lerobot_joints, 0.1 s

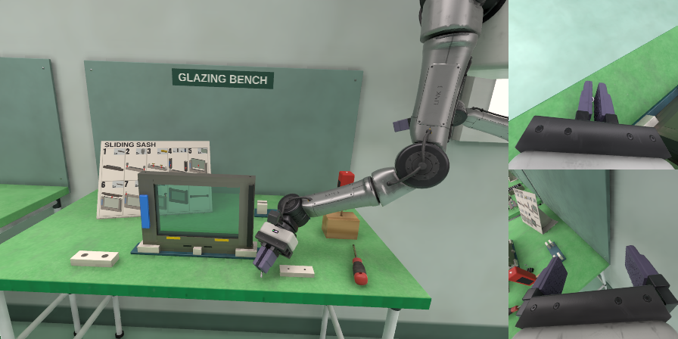R joints -20 31 -33 140 -18 -41 -148, 329 -116 366, 85 40 -34, 42 -91 0, 94. L joints -9 5 34 68 -49 -61 -79, 181 589 42, -27 74 -62, 94 34 0, 8. Torso joints 682. Base. Camera -320 907 455, 84 -48 -26, -49 -87 4
{"right_j1.pos": -19.9, "right_j2.pos": 30.7, "right_j3.pos": -33.1, "right_j4.pos": 139.5, "right_j5.pos": -18.2, "right_j6.pos": -40.6, "right_j7.pos": -148.0, "right_grip.pos": 100, "left_j1.pos": -8.7, "left_j2.pos": 5.2, "left_j3.pos": 34.1, "left_j4.pos": 68.2, "left_j5.pos": -48.5, "left_j6.pos": -60.9, "left_j7.pos": -78.6, "left_grip.pos": 8, "t1.pos": 681.8, "forward.pos": 0.0, "left.pos": 0.0, "turn_left.pos": 0.0}

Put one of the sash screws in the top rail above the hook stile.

{"right_j1.pos": -19.9, "right_j2.pos": 30.7, "right_j3.pos": -33.1, "right_j4.pos": 139.5, "right_j5.pos": -18.2, "right_j6.pos": -40.6, "right_j7.pos": -148.0, "right_grip.pos": 100, "left_j1.pos": -9.8, "left_j2.pos": 4.6, "left_j3.pos": 34.4, "left_j4.pos": 72.5, "left_j5.pos": -47.2, "left_j6.pos": -62.7, "left_j7.pos": -81.4, "left_grip.pos": 0, "t1.pos": 681.8, "forward.pos": 0.1, "left.pos": 0.0, "turn_left.pos": 0.0}
